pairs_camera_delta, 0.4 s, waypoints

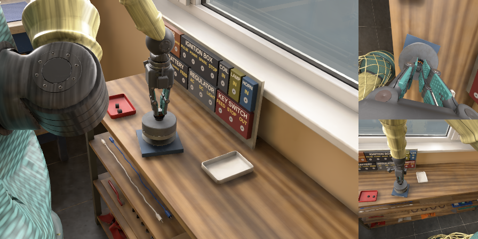R -65 -41 1427, -4 83 55, 96 -12 24, 15. Base. Camera 898, 2 -84 -55

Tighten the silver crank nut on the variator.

position x=+1 y=-1 z=-1 rotation rx=+0.0 ry=-0.5 rz=-0.7 grip=-15 | base forward=+0 left=+0 turn_left=+0.0
